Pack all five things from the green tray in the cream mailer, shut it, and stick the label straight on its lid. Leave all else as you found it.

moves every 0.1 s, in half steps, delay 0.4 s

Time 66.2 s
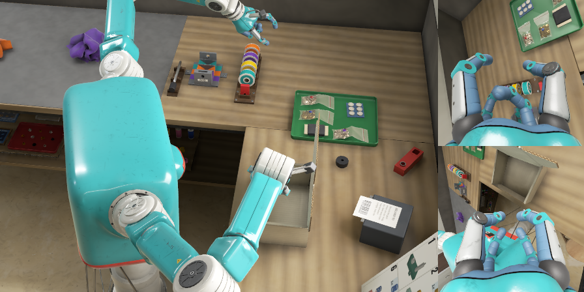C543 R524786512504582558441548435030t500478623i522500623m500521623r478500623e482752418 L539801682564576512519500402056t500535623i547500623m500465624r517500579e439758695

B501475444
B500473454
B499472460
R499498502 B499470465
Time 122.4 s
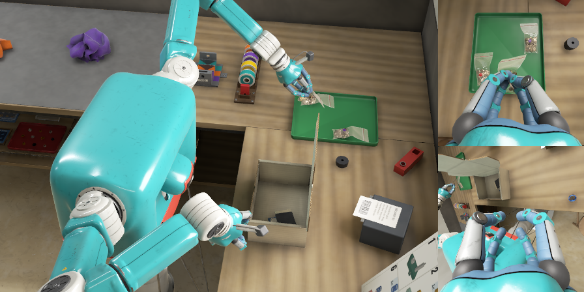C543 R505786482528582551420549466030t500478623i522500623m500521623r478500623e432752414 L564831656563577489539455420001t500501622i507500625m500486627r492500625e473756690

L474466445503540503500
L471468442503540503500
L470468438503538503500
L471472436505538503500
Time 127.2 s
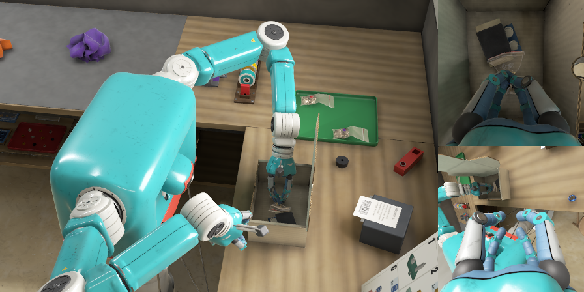C543 R505786482528582551420549466030t500478623i522500623m500521623r478500623e432752413 L538855567493588453420467450001t500500622i507500625m500486627r492500625e534788661

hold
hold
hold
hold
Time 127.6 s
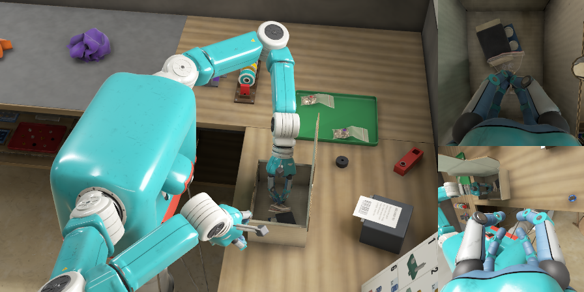C543 R505786482528582551420549466030t500478623i522500623m500521623r478500623e432752413 L538855567493588453420467450001t500500622i507500625m500486627r492500625e534788661

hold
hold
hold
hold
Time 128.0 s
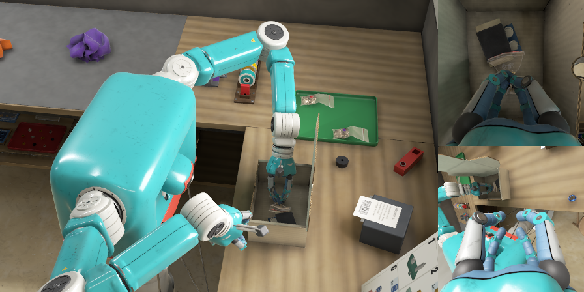C543 R505786482528582551420549466030t500478623i522500623m500521623r478500623e432752413 L538855567493588453420467450001t500500622i507500625m500486627r492500625e534788661

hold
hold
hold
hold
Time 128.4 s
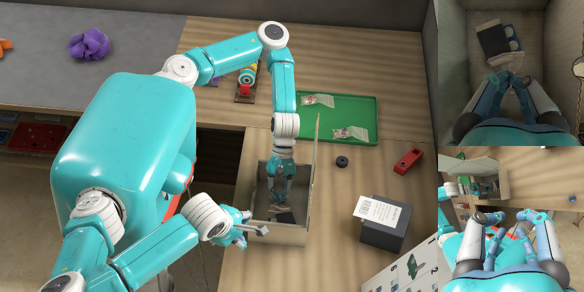C543 R505786482528582551420549466030t500478623i522500623m500521623r478500623e432752413 L538855567493588453420467450001t500500622i507500625m500486627r492500625e534788661

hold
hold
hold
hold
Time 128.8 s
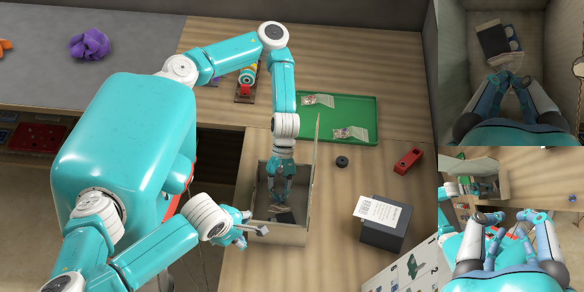C543 R505786482528582551420549466030t500478623i522500623m500521623r478500623e432752413 L538855567493588453420467450001t500500622i507500625m500486627r492500625e534788661

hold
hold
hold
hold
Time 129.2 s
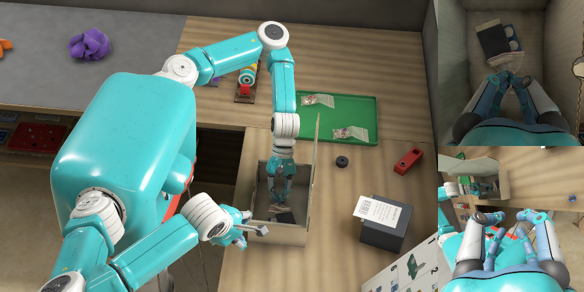C543 R505786482528582551420549466030t500478623i522500623m500521623r478500623e432752413 L538855567493588453420467450001t500500622i507500625m500486627r492500625e534788661

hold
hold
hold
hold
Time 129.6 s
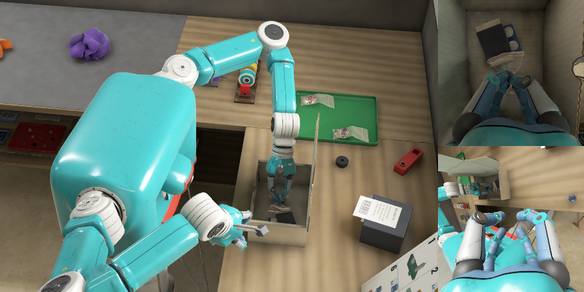C543 R505786482528582551420549466030t500478623i522500623m500521623r478500623e432752413 L538855567493588453420467450001t500500622i507500625m500486627r492500625e534788661

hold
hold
Lt500494496i481500488m500524486r518500489
Lt500511502i499500496m500507494r500500497
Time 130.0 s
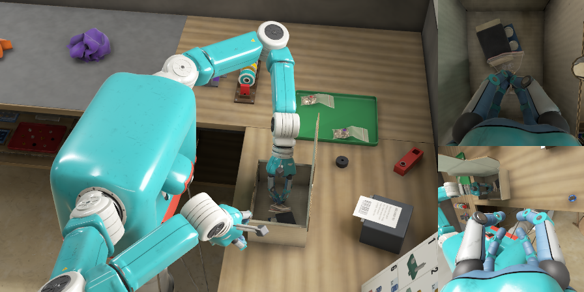C543 R505786482528582551420549466030t500478623i522500623m500521623r478500623e432752413 L538855567493588453420467450001t500500622i507500625m500486627r492500625e534788661

Lt500534503i525500499m500482497r475500500
Lt500541502i537500498m500469497r463500499
Li537500499m500466498r463500499
Lt500520499i524500499m500478499r477500499
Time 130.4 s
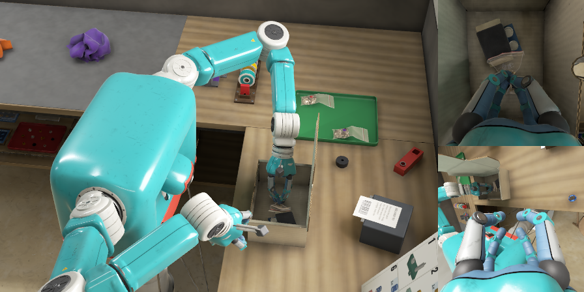C543 R505786482528582551420549466030t500478623i522500623m500521623r478500623e432752413 L538855567493588453420467450001t500500622i507500625m500486627r492500625e534788661

Lt500509499i510500499
hold
hold
hold
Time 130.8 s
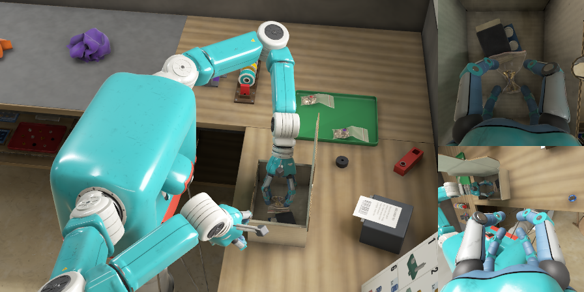C543 R505786482528582551420549466030t500478623i522500623m500521623r478500623e432752413 L538855567493588453420467450070t500541624i542500624m500457623r457500624e534788661

L498496499
L497496497
L499496496
L499494496
L499494496
L497496497
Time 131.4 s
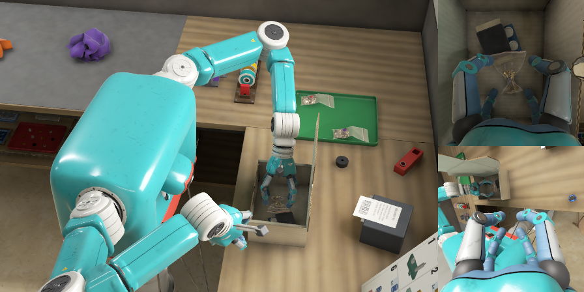C543 R505786482528582551420549466030t500478623i522500623m500521623r478500623e432752413 L538854566493588453420467450077t500545623i545500623m500455623r455500624e535788661

L498486501
L500460506
L503434516500498500500
L507414531499492498500
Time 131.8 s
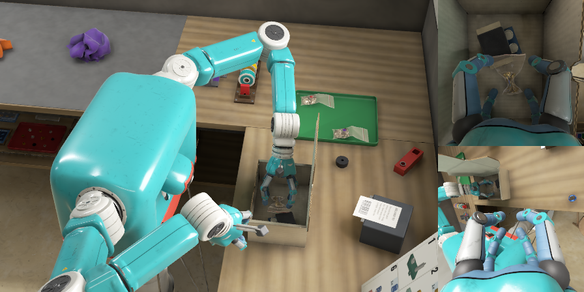C543 R505786482528582551420549466030t500478623i522500623m500521623r478500623e432752413 L538854565493588453420467450077t500545623i545500623m500455623r455500624e535788660

L511410551498486499500
L515424575498480499500
L520448592497474497500
L523472602497468497500
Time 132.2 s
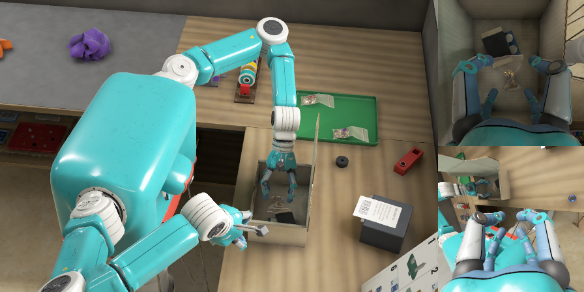C543 R505786482528582551420549466030t500478623i522500623m500521623r478500623e432752413 L538844568493588453421467449077t500545623i545500623m500455623r455500624e532781664

L524488604495464497500
L522496598495462497500
L520500592497460497500
L521502586497460497500
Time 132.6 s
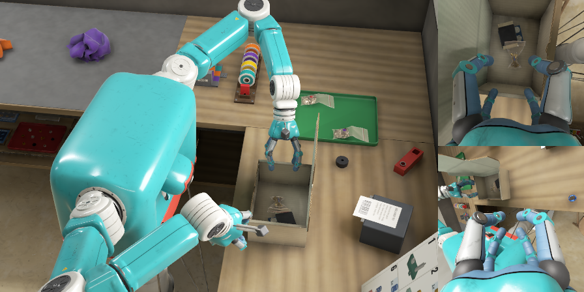C543 R505786482528582551420549466030t500478623i522500623m500521623r478500623e432752413 L542831584503587451430467437077t500545623i545500623m500455623r455500624e515771680

L519504582496462495500
L518504578496462495500
L518504576495462497500
L519504574495462497500
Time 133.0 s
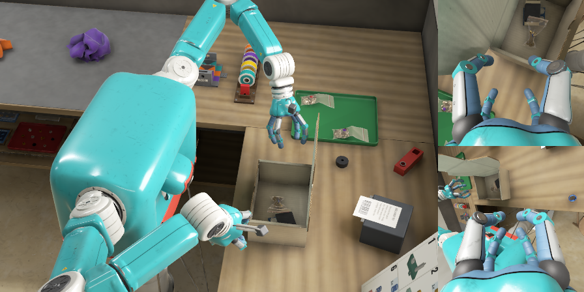C543 R505786482528582551420549466030t500478623i522500623m500521623r478500623e432752413 L548830605520585451450466420077t500545623i545500623m500455623r455500624e495764688

L519504572497462497500e459488503
L518504570497462497500
L518502570496462495500
L519504572497460497500
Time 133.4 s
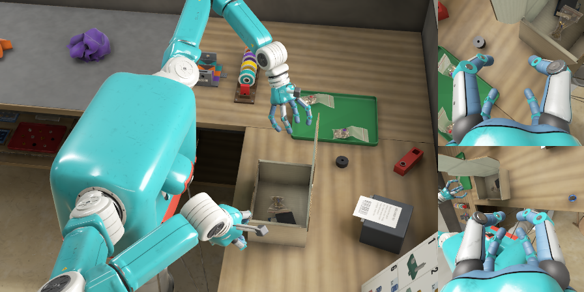C543 R505786482528582551420549466030t500478623i522500623m500521623r478500623e432752413 L552831622535583456473464411077t500545623i545500623m500455623r455500624e483758690

L520502569497462497500
L520502571497462497500
L519504574497462497500
L519504574495462497500
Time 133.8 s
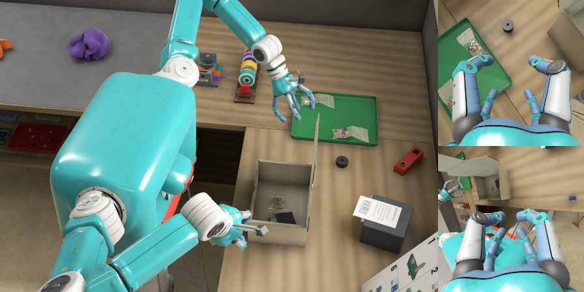C543 R505786482528582551420549466030t500478623i522500623m500521623r478500623e432752413 L557833637549580466498462408077t500545623i545500623m500455623r455500624e476756690

L521504573497460497500
L524502574496460495500
L525504578496462495500
L527508580497462497500
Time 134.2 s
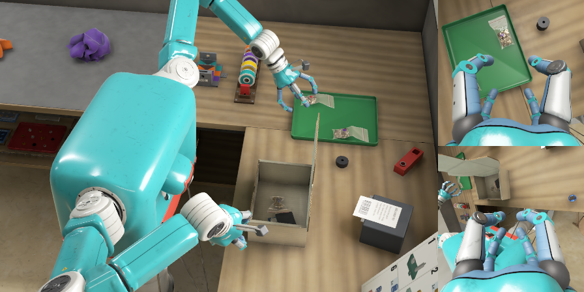C543 R505786482528582551420549466030t500478623i522500623m500521623r478500623e432752413 L561834653558578479523459412077t500545623i545500623m500455623r455500624e474754690

L527514571498466499500
L523516552498474499500
L517514530499484498500
L506508515
